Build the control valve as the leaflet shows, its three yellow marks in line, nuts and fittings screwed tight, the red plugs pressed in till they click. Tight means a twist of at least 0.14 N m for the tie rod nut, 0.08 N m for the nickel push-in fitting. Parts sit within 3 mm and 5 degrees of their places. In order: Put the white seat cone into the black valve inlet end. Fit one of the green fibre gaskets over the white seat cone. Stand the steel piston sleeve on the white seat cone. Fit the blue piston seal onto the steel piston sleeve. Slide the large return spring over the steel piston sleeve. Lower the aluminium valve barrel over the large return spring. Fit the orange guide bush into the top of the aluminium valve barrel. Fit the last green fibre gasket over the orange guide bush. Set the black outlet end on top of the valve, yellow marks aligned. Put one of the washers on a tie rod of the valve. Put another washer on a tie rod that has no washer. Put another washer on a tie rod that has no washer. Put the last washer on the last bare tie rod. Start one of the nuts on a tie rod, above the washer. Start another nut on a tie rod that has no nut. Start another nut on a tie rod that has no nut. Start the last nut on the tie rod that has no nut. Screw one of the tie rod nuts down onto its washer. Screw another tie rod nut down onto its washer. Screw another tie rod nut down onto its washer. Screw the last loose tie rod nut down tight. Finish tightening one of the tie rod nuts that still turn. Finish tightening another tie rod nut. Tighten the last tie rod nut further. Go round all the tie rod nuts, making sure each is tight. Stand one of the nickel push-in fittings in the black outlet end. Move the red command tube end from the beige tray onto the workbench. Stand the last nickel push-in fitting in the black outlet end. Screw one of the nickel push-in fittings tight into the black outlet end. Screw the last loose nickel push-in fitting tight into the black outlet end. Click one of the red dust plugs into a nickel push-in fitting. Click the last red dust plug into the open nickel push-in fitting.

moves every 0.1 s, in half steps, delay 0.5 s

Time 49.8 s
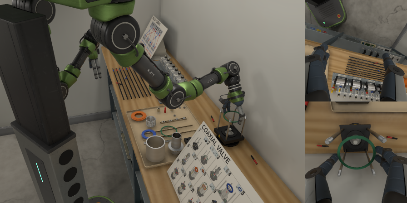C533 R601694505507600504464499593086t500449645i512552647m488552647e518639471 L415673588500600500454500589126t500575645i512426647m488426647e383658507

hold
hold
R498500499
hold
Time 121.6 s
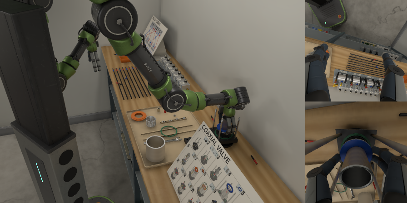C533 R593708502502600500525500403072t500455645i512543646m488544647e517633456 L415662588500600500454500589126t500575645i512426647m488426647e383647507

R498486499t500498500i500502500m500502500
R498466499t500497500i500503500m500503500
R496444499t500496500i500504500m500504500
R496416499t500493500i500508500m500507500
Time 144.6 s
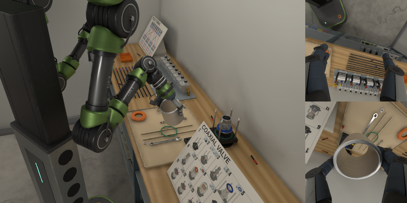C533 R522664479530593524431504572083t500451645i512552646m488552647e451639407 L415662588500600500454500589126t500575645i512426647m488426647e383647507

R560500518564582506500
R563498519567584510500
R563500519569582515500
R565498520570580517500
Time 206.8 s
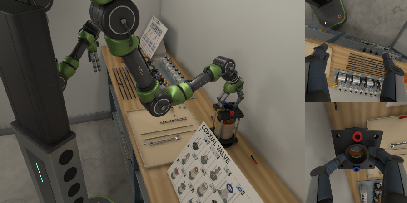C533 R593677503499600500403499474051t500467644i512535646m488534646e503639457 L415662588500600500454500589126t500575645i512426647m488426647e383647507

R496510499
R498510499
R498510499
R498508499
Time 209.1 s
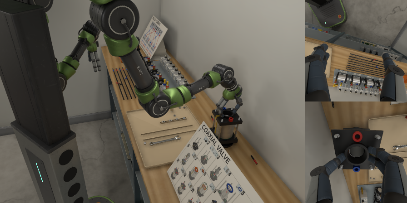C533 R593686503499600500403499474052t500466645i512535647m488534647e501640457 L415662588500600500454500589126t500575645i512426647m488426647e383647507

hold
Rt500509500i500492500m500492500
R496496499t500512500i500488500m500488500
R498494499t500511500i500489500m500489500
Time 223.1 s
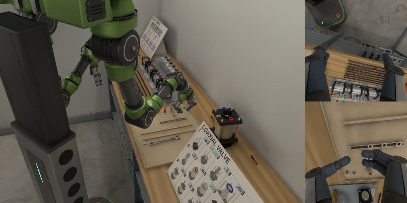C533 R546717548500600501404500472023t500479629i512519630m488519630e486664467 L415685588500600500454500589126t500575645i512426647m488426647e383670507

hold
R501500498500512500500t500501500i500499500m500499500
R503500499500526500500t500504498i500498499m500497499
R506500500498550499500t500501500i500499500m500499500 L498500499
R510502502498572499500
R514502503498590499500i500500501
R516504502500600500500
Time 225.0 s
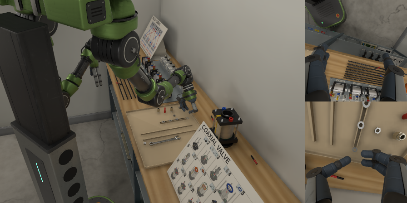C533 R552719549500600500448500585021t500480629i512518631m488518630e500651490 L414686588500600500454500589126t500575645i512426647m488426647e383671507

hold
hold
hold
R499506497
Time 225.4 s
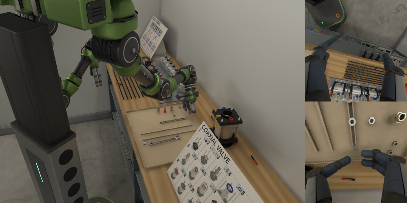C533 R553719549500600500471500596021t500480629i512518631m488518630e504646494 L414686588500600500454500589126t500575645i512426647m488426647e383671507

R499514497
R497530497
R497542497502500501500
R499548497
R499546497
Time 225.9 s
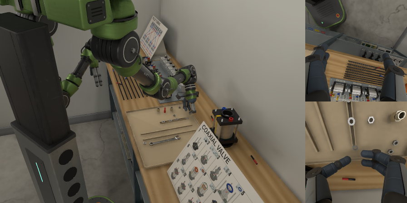C533 R554719549500600500473500596021t500480629i512518631m488518630e504645494 L414686588500600500454500589126t500575645i512426647m488426647e383671507

R499534497
R499522497
R499510497
hold
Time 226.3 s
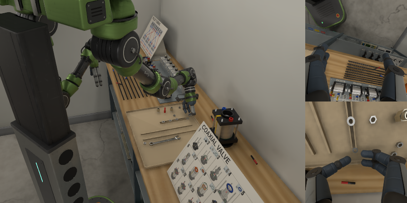C533 R553724549500600500473500596021t500480629i512518631m488518630e505644495 L414686588500600500454500589126t500575645i512426647m488426647e383671507

hold
hold
hold
hold
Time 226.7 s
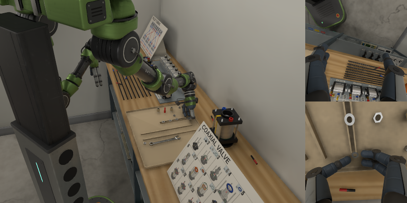C533 R553730549499600500473500596021t500480629i512518631m488518630e506642497 L414686588500600500454500589126t500575645i512426647m488426647e383671507

Rt500499501
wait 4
Rt500499502
hold
hold
R498502495t500505500i500495500m500495500
hold
Rt500505500i500495500
R497502497t500505500i500495500m500495500
Rt500504500i500495500m500495500
Rt500504501i500495500m500495500
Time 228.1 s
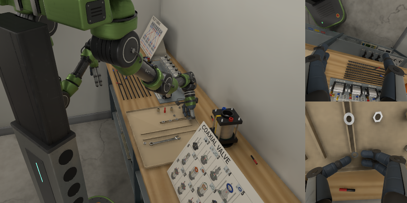C533 R554730549500600500473500596021t500481630i512518631m488518630e507641498 L414686588500600500454500589126t500575645i512426647m488426647e383671507

Rt500504501i500495500m500495500
Rt500499500i500499499m500495500
Rt500501500i500498499m500498500
Rt500502498i500496497m500500499
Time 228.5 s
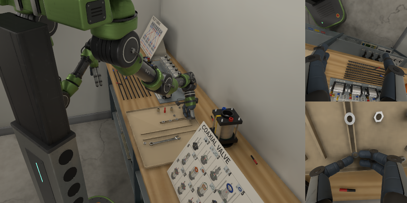C533 R554730549500600500473500596010t500486629i512513631m488513630e507641498 L414686588500600500454500589126t500575645i512426647m488426647e383671507

Rt500504499m500500499
Rt500504498
R497500497
R497498497i500495498
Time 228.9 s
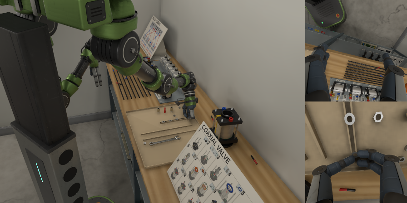C533 R554730549500600500473500596003t500489630i512511632m488507631e507641498 L414686588500600500454500589126t500575645i512426647m488426647e383671507

R497492497
R497484497
R499472497
R499464497
R497462497
R499468497
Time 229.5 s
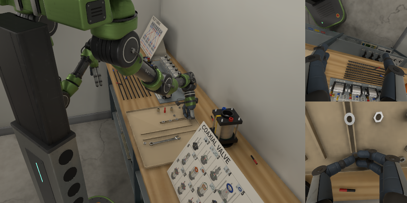C533 R553730549500600500473500596003t500489629i512511632m488506630e507641498 L414686588500600500454500589126t500575645i512426647m488426647e383671507

R499476497
hold
hold
hold
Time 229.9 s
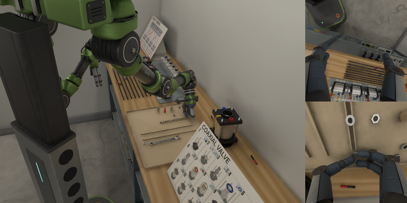C533 R553726549500600500473500596003t500489629i512512632m488506630e505644496 L414686588500600500454500589126t500575645i512426647m488426647e383671507

hold
R504480495512500490500
R508458490525498479500
R513424483537496469500
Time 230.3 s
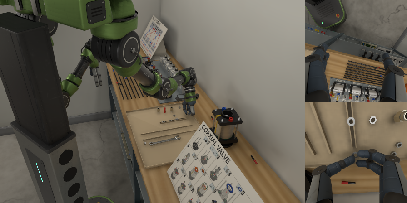C533 R553723549500600500473500596003t500489629i512512632m488506630e504645494 L414686588500600500454500589126t500575645i512426647m488426647e383671507

R517394477544494463500
R522366470544494461500
R529346468542492460500t500503499i500494496
R539344463533492463500
R554354458518488468500
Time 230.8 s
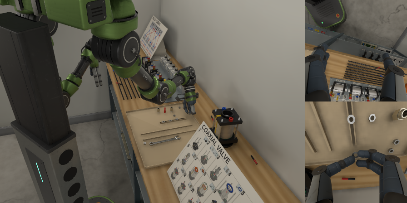C533 R554720549505600507472495596003t500489629i512512632m488506630e502649490 L414686588500600500454500589126t500575645i512426647m488426647e383671507

R577386443500486477500
R604424427485480484500
R627458415470476495500
R643478408459474508500
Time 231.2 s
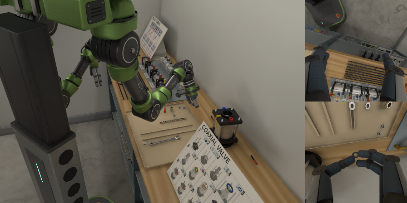C533 R558700545524592530466479592003t500489629i512511632m488506630e494661475 L414686588500600500454500589126t500575645i512426647m488426647e383671507

R648492405450472526500
R647498407442470547500
R625504421449472552500
R594510437462478546500
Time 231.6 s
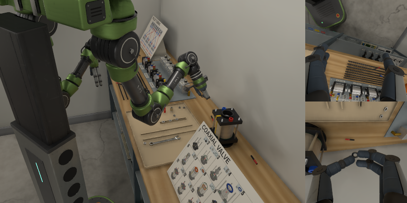C533 R568684539532588534458481589003t500489630i512511631m488506630e494662471 L414686588500600500454500589126t500575645i512426647m488426647e383671507

R556514457476486530500i500495498
R526514476
R509510488
hold
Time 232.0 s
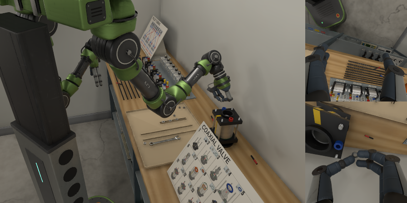C533 R593682523515598512444498583003t500489630i512511631m488506630e510655475 L414686588500600500454500589126t500575645i512426647m488426647e383671507

R499502497500500500500 L498500499
hold
hold
hold
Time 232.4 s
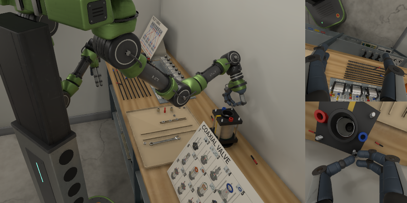C533 R602685516497600499438499578003t500489630i512511631m488506630e524643479 L415686588500600500454500589126t500575645i512426647m488426647e383671507

hold
hold
hold
hold
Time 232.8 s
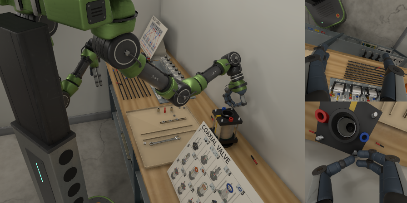C533 R603685516497600499438499578003t500489630i512511631m488506630e525643479 L415686588500600500454500589126t500575645i512426647m488426647e383671507

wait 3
R499500497499500502500
R499504497
R499506497
R498506499
R496508499
R496510499
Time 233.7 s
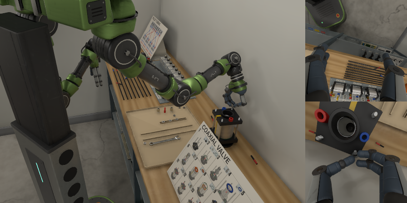C533 R603685516497600499438499578003t500489630i512511631m488506630e524643479 L415686588500600500454500589126t500575645i512426647m488426647e383671507

R496512499
R496512499
Rt500504497i500496498
R496504499
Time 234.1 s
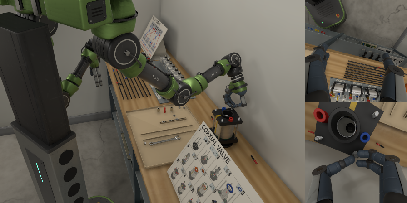C533 R603686516496600498438499578003t500489630i512511631m488506630e525642479 L415686588500600500454500589126t500575645i512426647m488426647e383671507

hold
hold
hold
Rt500503499i500497499
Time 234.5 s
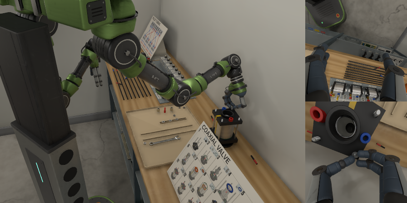C533 R603688516496600498438499578003t500489630i512511631m488506630e525643479 L415686588500600500454500589126t500575645i512426647m488426647e383671507

R496496499t500501500i500499500
R496492499t500499500i500501500m500501500
R496486500t500497500i500502500m500503500
R486470503501494498500t500496500i500504500m500504500
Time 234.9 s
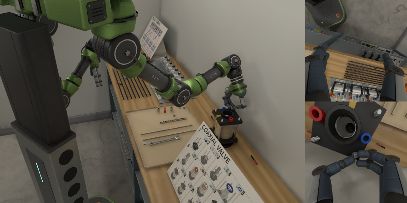C533 R603689516496600498438499578003t500489629i512511631m488506630e525643479 L415686588500600500454500589126t500575645i512426647m488426647e383671507

R472454511501486498500t500495500i500505500m500505500
R440444525501470498500t500494500i500506499m500509500
R406442540503454499500m500508501
R372456553503438499500
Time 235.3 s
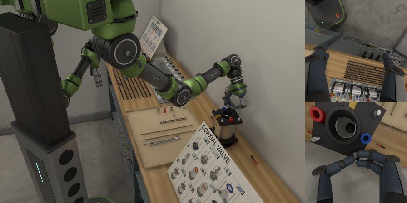C533 R603688516496600498438499578004t500488629i512512632m488507630e525643479 L415686588500600500454500589126t500575645i512426647m488426647e383671507

R351470562503426499500i500501500m500503501
R339486566503420499500
R334494569502416501500m500501500
R335500567502416501500
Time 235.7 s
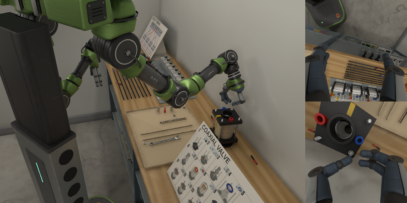C533 R598682518497600499431499572016t500483629i512517631m488514630e522645479 L415686588500600500454500589126t500575645i512426647m488426647e383671507

R339508566502420501500
R357532558503428499500
R377564550503438499500
R405606537502452501500
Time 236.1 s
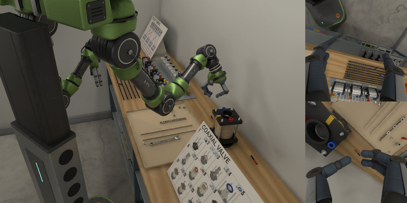C533 R576678528498600499409499541020t500481629i512519631m488518631e508654478 L414686588500600500454500589126t500575645i512426647m488426647e383671507

R428638529502464501500
R443658522502472501500
R453660517502476501500
R462636511502482501500
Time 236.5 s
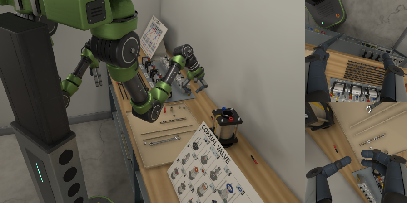C533 R552680538499600499400499500021t500481629i512519631m488518631e494661474 L414686588500600500454500589126t500575645i512426647m488426647e383671507

R471604509503486499500
R482562504
R491532501
R496512499
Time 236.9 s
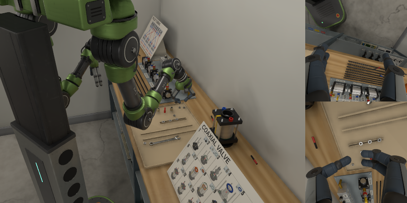C533 R540700543500600499402500480021t500481629i512519631m488518631e485666467 L414686588500600500454500589126t500575645i512426647m488426647e383671507

hold
hold
hold
hold
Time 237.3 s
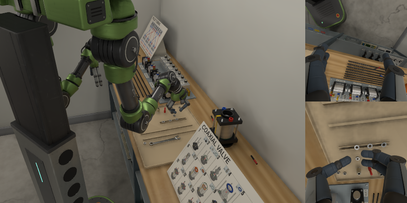C533 R536716545500600499404500473021t500481629i512519631m488518631e482667463 L415686588500600500454500589126t500575645i512426647m488426647e383671507

R499506497
R497514497
R495530496
R495542496
R495550496
R497548497
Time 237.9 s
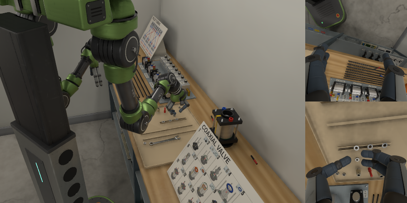C533 R536717545500600500404500472021t500481629i512519631m488518631e481667462 L414686588500600500454500589126t500575645i512426647m488426647e383671507

R498536499
R498522499
hold
R499504497
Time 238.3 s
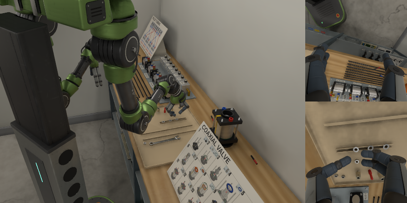C533 R536721545500600500404500472021t500481629i512519631m488518631e481668462 L414686588500600500454500589126t500575645i512426647m488426647e383671507

hold
hold
Rt500499501
hold
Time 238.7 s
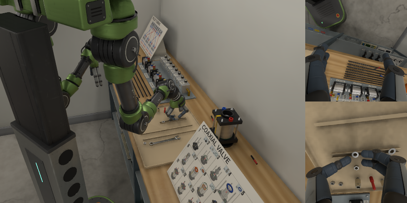C533 R535727544500600500404500472021t500481629i512519631m488518631e481668462 L415686588500600500454500589126t500575645i512426647m488426647e383671507

hold
hold
R499502497499500502500
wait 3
Rt500503501i500496500m500496500
Rt500504501i500495500m500495500
Rt500505500i500495500m500495500
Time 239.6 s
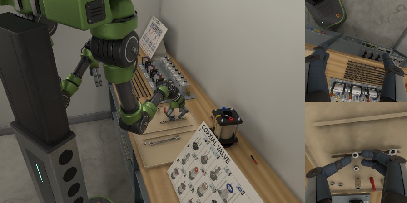C533 R535728545500600500404500472021t500481629i512519631m488518631e481668462 L414686588500600500454500589126t500575645i512426647m488426647e383671507

Rt500505500i500495500m500495500
Rt500505500i500495500m500495500
Rt500504501i500495500m500495500
Rt500504501i500495500m500495500
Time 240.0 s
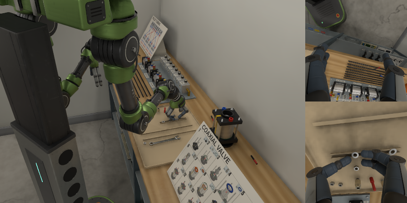C533 R535728545500600500404500472018t500482629i512517631m488517631e481668462 L414686588500600500454500589126t500575645i512426647m488426647e383671507

Rt500499500i500499499m500495500
Rt500501500i500498499m500500499
Rt500503498i500496497m500500499
Rt500504498m500500499
